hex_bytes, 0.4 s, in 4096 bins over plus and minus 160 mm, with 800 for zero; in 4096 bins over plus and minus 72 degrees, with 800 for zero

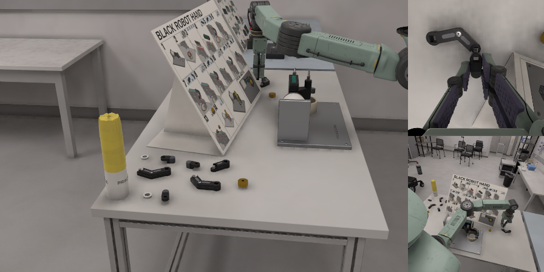R 203 548 1751, 0 100 0, 2 0 -100, 17. Base. Camera 609, -1 43 90, 100 2 0

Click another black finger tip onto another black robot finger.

81980483A800800800FF0800800800
